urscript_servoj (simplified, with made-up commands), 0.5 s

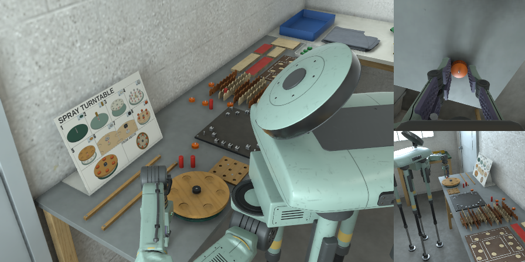R joints -51 97 70 142 -111 -96 17, 484 -102 26, 0 0 -100, -94 35 0, 28. Torso joints 604. Base. Camera 468 742 992, -10 -82 -56, -99 12 -1
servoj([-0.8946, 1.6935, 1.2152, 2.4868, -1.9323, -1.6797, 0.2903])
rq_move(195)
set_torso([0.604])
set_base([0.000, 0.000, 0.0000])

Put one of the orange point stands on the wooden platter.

servoj([-0.8382, 1.8144, 1.0535, 2.4101, -2.1230, -1.7147, 0.1730])
rq_move(255)
